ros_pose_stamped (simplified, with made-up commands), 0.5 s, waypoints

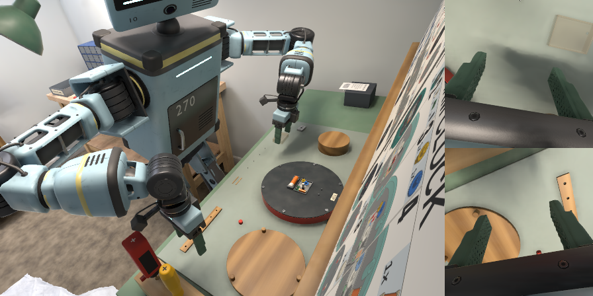R 356 -371 129, -1 0 -100, -99 15 1, 70. L 335 174 89, -16 0 -99, 1 100 -1, 74. Base. Camera 722 -583 651, -56 60 -57, 80 58 -18
right_pose: {position: {x: 0.3557, y: -0.3715, z: 0.1292}, orientation: {x: 0.650, y: -0.759, z: -0.001, w: 0.004}}
right_gripper: {position: 0.0699}
left_pose: {position: {x: 0.3349, y: 0.1743, z: 0.0887}, orientation: {x: -0.006, y: -0.997, z: 0.002, w: 0.082}}
left_gripper: {position: 0.0744}
base: {forward: 0.0000, left: 0.0000, turn_left: 0.000}

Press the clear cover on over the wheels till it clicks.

right_pose: {position: {x: 0.3551, y: -0.3721, z: 0.1297}, orientation: {x: 0.653, y: -0.757, z: 0.001, w: 0.006}}
left_pose: {position: {x: 0.2892, y: 0.2459, z: 0.0553}, orientation: {x: -0.003, y: -0.993, z: 0.002, w: 0.120}}
base: {forward: -0.0004, left: 0.0000, turn_left: 0.000}
